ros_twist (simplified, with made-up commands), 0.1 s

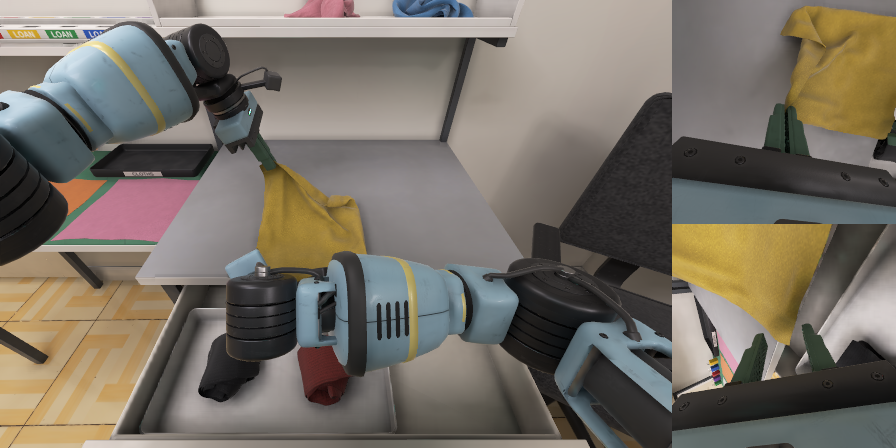R 530 129 133, 68 27 -68, -52 -47 -71, 44. L 743 137 243, 16 -34 -93, -99 -3 -16, 2. Base. Head 0 42. Camera 241 0 525, 74 0 -67, 0 -100 0

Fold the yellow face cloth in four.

right_twist: {linear: {x: 0.016, y: 0.006, z: -0.020}, angular: {x: 0.00, y: 0.00, z: 0.00}}
right_gripper: {position: 0.044}
left_twist: {linear: {x: 0.000, y: 0.000, z: 0.000}, angular: {x: 0.00, y: 0.00, z: 0.00}}
left_gripper: {position: 0.000}
cmd_vel: {linear: {x: 0.000, y: 0.000}, angular: {z: 0.00}}
head: {pan: 0.00, tilt: 0.00}
